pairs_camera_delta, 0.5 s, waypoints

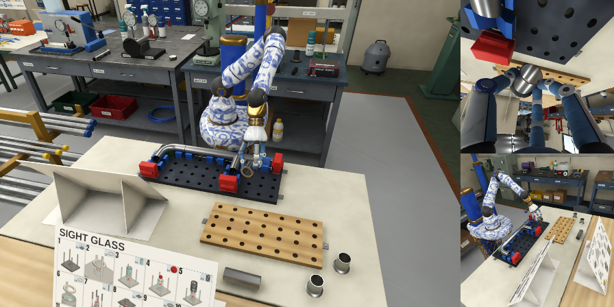R 92 44 1074, -3 99 11, 90 8 -44, 24, tips 0 -43 151, 5 5 146, -8 5 148. Base. Camera 818, -1 -80 -60

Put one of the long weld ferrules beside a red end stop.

position x=-64 y=-4 z=+53 rotation rx=+6.3 ry=-12.2 rz=+2.0 grip=-15 thumb thumb_x=+0 thumb_y=+22 thumb_z=-4 index index_x=-6 index_y=-12 index_z=-6 middle middle_x=+8 middle_y=-17 middle_z=-9 | base forward=+0 left=+0 turn_left=+0.0
